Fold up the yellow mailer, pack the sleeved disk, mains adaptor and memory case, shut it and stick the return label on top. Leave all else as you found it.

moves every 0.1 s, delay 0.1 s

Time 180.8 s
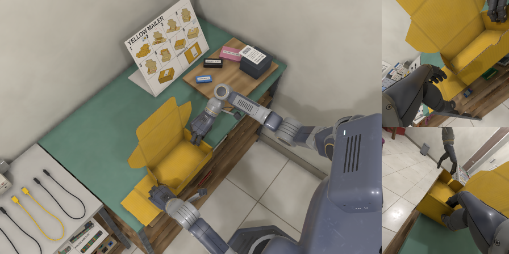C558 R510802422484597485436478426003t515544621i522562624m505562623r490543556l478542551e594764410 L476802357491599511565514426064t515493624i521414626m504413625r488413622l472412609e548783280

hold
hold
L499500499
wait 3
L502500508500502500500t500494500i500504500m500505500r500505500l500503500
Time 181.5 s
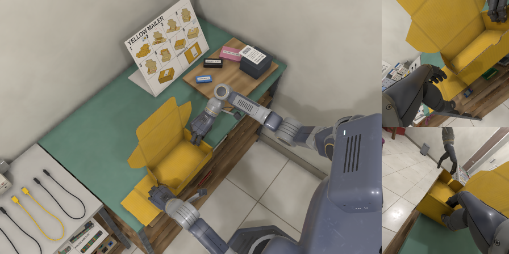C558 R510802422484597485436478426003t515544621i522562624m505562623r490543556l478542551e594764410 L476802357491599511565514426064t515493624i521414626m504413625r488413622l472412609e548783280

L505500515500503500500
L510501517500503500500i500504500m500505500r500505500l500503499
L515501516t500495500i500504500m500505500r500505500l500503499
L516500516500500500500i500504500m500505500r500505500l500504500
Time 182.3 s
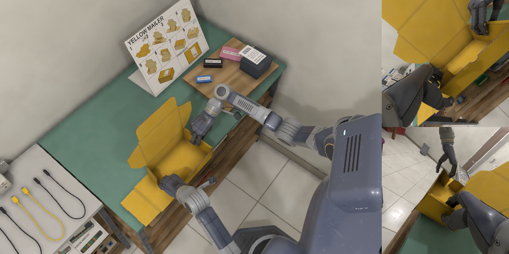C558 R510802422484597485436478426003t515544621i522562624m505562623r490543556l478542551e594764410 L486802369491599511563514424042t515482624i521424626m504425625r488425622l473423609e545783282

L507501508t500496500i501500500m500505500r500505500l500505500
L506501506t500496500m500505500r500505500l500505500
L505501505t500496500i500498500m500505500r500505500l500505500
L504500504t500496500m500505500r500505500l500505500
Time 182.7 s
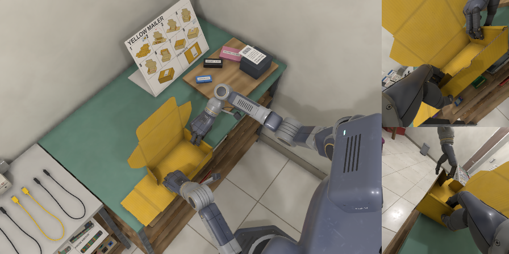C558 R510802422484597485436478426003t515544621i522562624m505562623r490543556l478542551e594764410 L489803373491599511563514424034t515477624i521425626m504432625r488432622l473429609e544783283

L503500502t500496500m500505500r500505500l500505500
L503501502t500495500m500505500r500505500l500505500
L503501502t500495500m500505500r500505500l500505500
L503500501t500495500m500505500r500505500l500505500
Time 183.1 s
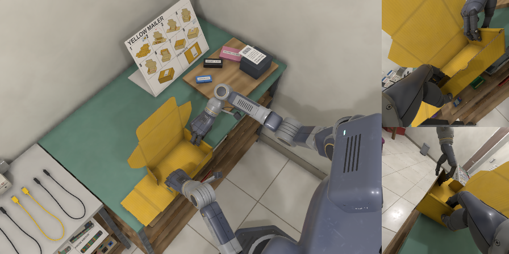C558 R510802422484597485436478426003t515544621i522562624m505562623r490543556l478542551e594764410 L490803374491599511563514424026t515472624i521425626m504438625r488438622l473435609e544783283

L503500500t500496500m500500499r500505500l500505500
L503501499t500495500r500505500l500505500
L502501499t500495500m500499500r500505500l500505500
L502501499t500495500r500505500l500505500
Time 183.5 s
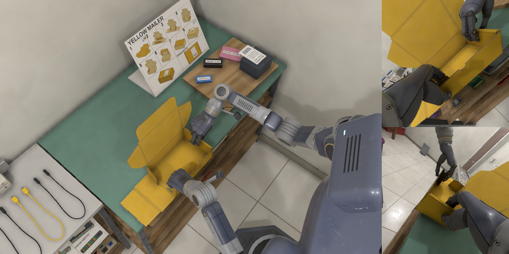C558 R510802422484597485436478426003t515544621i522562624m505562623r490543556l478542551e594764410 L492803374491599511563514424021t515467625i521425626m504438625r488444622l473442609e544783282

Lt500496499i500504500m500501500r500493500l500496500
Lt501490496i500507498m500503498l500492500
Lt502489496i500508499m500504498
L500500500i500505499
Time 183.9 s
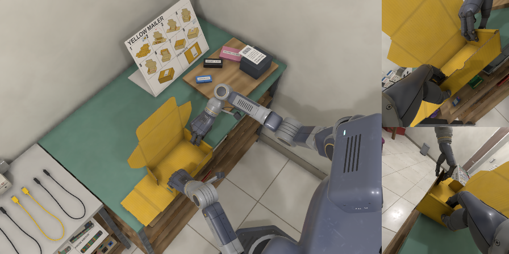C558 R510802422484597485436478426003t515544621i522562624m505563623r490543556l478542551e594764410 L492803374491599511563514423013t515463624i521430625m504439625r488439622l473438609e544783282

Li500503500m500504499l499500500
Lt501491497i500503499m500504499r500501500l500501500
Lt502488496i500504499m500505498
Lt502486495i500505499m500505498
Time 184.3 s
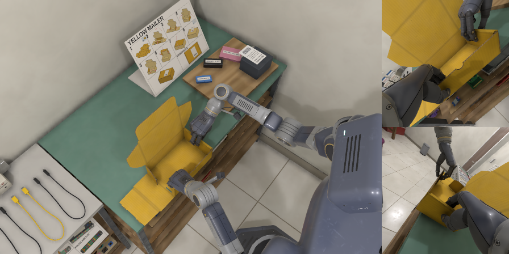C558 R509802422484597485436478426003t515544621i522562624m505563623r490543556l478542551e594764410 L492803374491599511563514423006t515459623i521435624m504441624r488439622l473437609e544783282

Lt503484493i500506498m500506497
Lt503482492i500507498m501507497
Lt503481491
Lt503480491i500509497m501509496r500501500l500501500
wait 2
R502511497500498497500 L503499499500499500500
R502511497500497497500 L505499498500498500500
R503510496499497497500 L507500498500497500500
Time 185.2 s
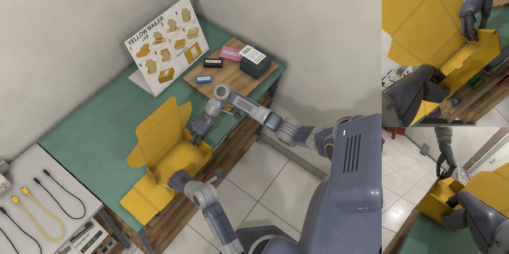C558 R509802422484597485437478426003t515544621i522562625m505563623r490543556l478542551e594764410 L493803374491599511564514424004t515458622i521436624m505441624r488440622l473438609e545783282

R504510496499497497500 L508499497500497500500
R504509496500496497500 L508499497500497500500
R504509496500496497500 L507500497500497500500
L505500499
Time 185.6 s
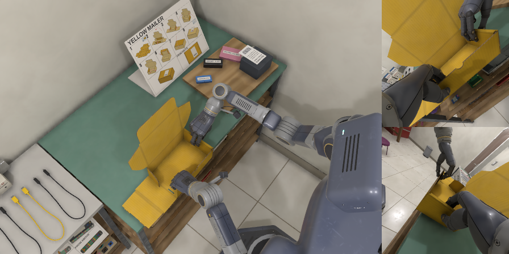C558 R510802422484597484440478423003t515544621i522562625m505563623r490543556l478542551e593763410 L495803372490599510567514427004t516457622i521436624m505441624r488440622l473438609e546783280

L502499500t502482492i499510497m500510496l500501500
L501499500
hold
Lt502486494i500507498m500508497
L498499500500501500500t501495498i500502499m500503499
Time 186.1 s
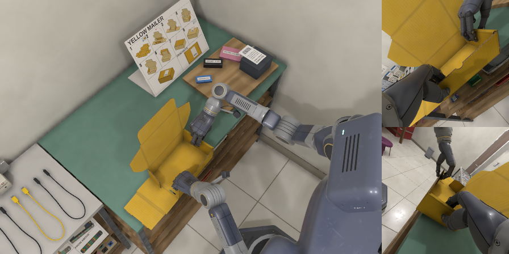C558 R510802422485597483442478422003t515544621i522562625m505563623r490543556l478542551e593762411 L496803372490599510568514428004t515458623i520436624m504441625r488440622l473439609e547783280

R503510497 L495499501500502500500t500501500i500499500m500499500r500499500l500499500
R503511497 L494499501t500502500i500498500m501497500r500497500l500497500
R503512497 L496499501t500502500i500496501m500496500r500496500l500496500
L497500501t500502499i500495500m500495500r500495500l500495500
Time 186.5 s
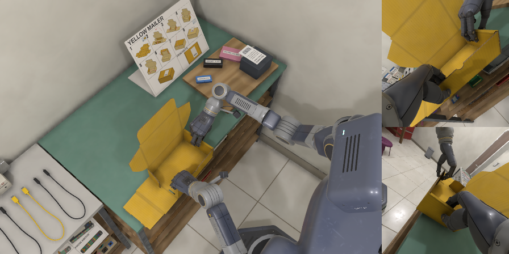C558 R510802422485597483442478422003t515545621i522562625m505563624r490543556l478542551e593762411 L495803373490599510567514427010t516462623i520434624m504440625r488438622l473437609e546783281

L497500501t499516500i500485501m500487500r500489500l500489500
L496500500t499529499i501474500m500483500r500483500l499481500
L496500499t499537499i501466498m500478500r500477500l499477499
L496499498t500523500i501477498m500481500r500484500l500482498
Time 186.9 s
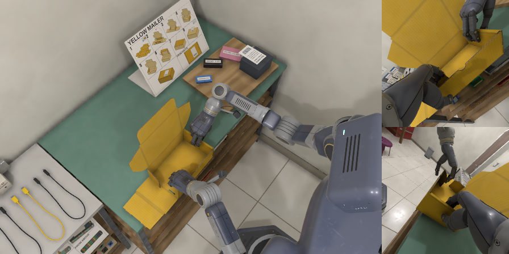C558 R510802422484597483442477422003t515545621i522562625m505563624r490543556l478542551e593762411 L493803373490599510567514427051t515484624i521412625m504424625r488423622l472420610e545783281

L496499497t500509500i500493500r500488499
L495500497t500500501i500505502m500494500l500496499
L495500496i500508502
L494499495i500507501r500499500
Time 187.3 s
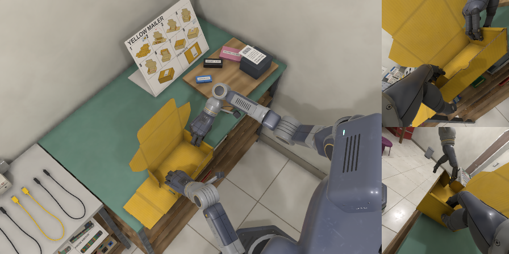C558 R510802422484597483442477422003t515545621i522562625m505563624r490543556l478542551e593762411 L491803372490599510567514427081t515499624i521400625m504408625r488408621l472406607e545783281

L494499493t500499500i500506500
L495500492i499505500
L496500491
L495500491i499500500
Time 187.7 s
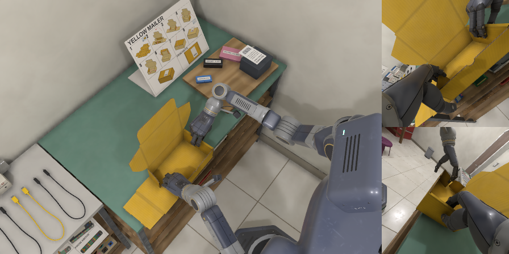C558 R510802422484597483442477422003t515545621i522562625m505563624r490543556l478542551e593762411 L489802369490599510567514427076t515499624i521407625m504407625r488407621l472406607e546783281

L496499492i500499500
L497499494
L497500494
L497500493
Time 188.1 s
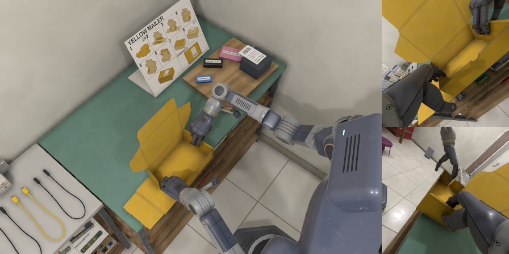C558 R510802422484597483442477422003t515545621i522562625m505563624r490543556l478542551e593762411 L487802366490599510567514427077t515498624i521406625m504407625r488407621l472406607e548783280

L498499493
L497499494
L495499494i500501500
L494500493m501501500
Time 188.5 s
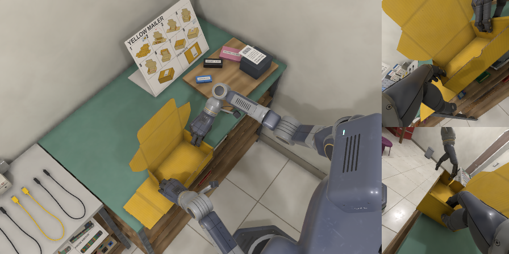C558 R510802422484597483442477422003t515545621i522562625m505563624r490543556l478542551e593762411 L486802363490599510567514427077t515498624i521406625m504407625r488407621l472406607e549783279

L494500492
L494500492i499501500
L493499493501500498500m501500501
L483497490506499491500i498501500m501499501
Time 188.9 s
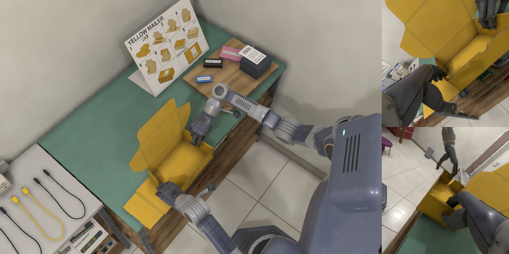C558 R510802422484597483442477422003t515545621i522562625m505563624r490543556l478542551e593762411 L483802360491599510567514427076t515498624i523406625m503409625r488407621l472406607e550783278

L471494487512497483500i497501500
L466493489516497479500m502497500
L466495495518497478500i496503500m502495499
L469498503520496478500i496504500m502494499
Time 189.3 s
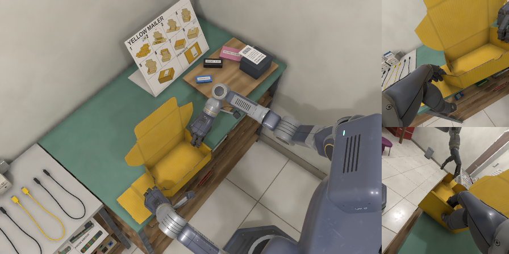C558 R510802421484597483442477422003t516546621i522565625m505563624r490543556l478542551e593763410 L473800357515595528572509431075t515498624i523404625m504413626r488407621l472406607e544783283

L471500509522495477500i495506501m502492500
R505511500 L473503513522495477500m501491500
L473505516522495478500i496506501m501490500
L476506517520495480500i496507500m501489500
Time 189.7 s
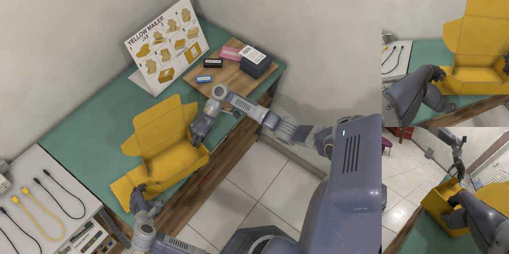C558 R510803421485597483442477422002t518547620i522567625m505562623r490543556l478542551e593763410 L462799362542571557578505437075t515498624i522404625m505413625r488407621l472406607e532781288

L481507519517496483500m501490500
L487506523514497487500i501501500m499501500
L491505525511497490500i503498500m499505500
L494505526509498492500
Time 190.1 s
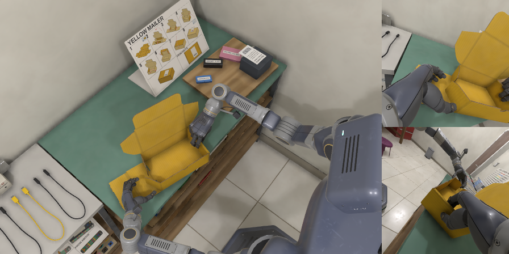C558 R510803421485597483442477422002t519547620i522567625m505562623r490543556l478542551e593763410 L455801372552544573581500442077t515498624i519410625m505404625r488407621l472406607e522778293

L495505524508498494500i501498500
L497503515505499497500
hold
hold
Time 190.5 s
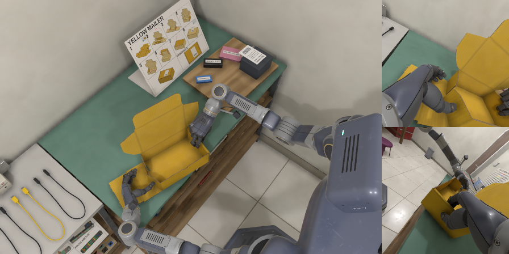C558 R510803421485597483442477422002t519547620i522567625m505562623r490543556l478542551e593763410 L453802380554532578582500443076t515498624i521408625m505407625r488407621l472406607e517775297

hold
hold
hold
L501500501
hold
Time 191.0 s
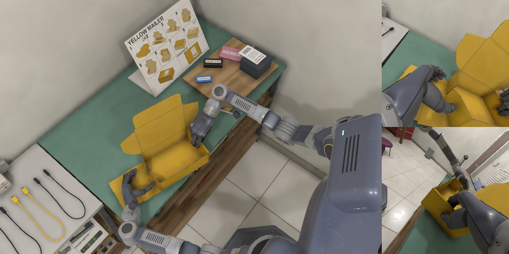C558 R510803421485597483442477422002t519547620i522567625m505562623r490543556l478542551e593763410 L453802380554533578582500443076t515498624i521408625m505407625r488407621l472406607e517775297

hold
L501500500
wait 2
R504509500500498497500 L500497499
R504507500500497497500 L498494497
